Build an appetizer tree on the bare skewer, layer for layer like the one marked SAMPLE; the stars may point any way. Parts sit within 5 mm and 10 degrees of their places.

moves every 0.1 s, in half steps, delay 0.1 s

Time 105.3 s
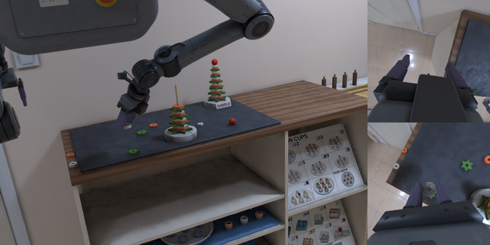C519 R445597538453582533557500582033e554522527 L346577545490596528593500536094e382562455

R571440564499522499500
R572438560499520499500
R575438557501520499500
R578440554501520499500
R582444550500516500500
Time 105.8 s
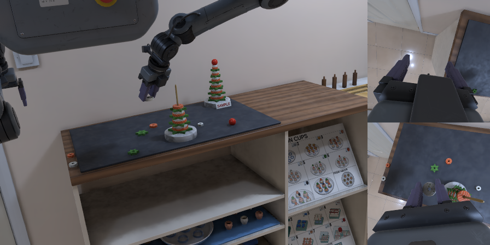C519 R465580555461582542573500569033e567502523 L346577545490596528593500536094e382562455

R586450543500514500500
R587462533500514500500
R567480519500510500500
R543494507
R518500501
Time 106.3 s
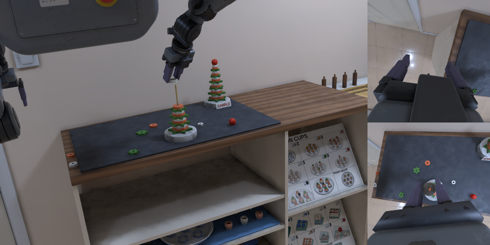C519 R486570564466582546580500560033e577481511 L346577545490596527593500536094e382562455

hold
hold
R500506500
R500512500
R500518500
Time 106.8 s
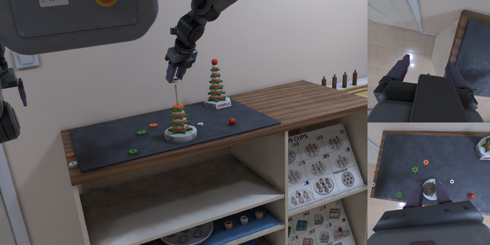C519 R488571564466582546580500560033e577479510 L346577545490596527593500536094e382562455

R500526500
R500540500
R499554499
R500562500
R500566500
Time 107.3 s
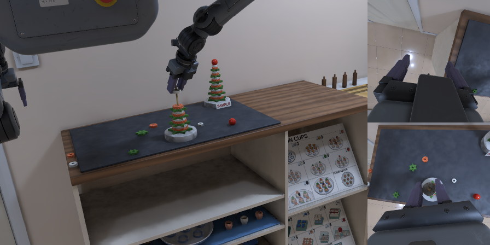C519 R488582564466582546580500560033e576484512 L346577545489596527593500536094e382562455

R500552500
R500534500500502500514
R501516501
R500506500500500500500
hold
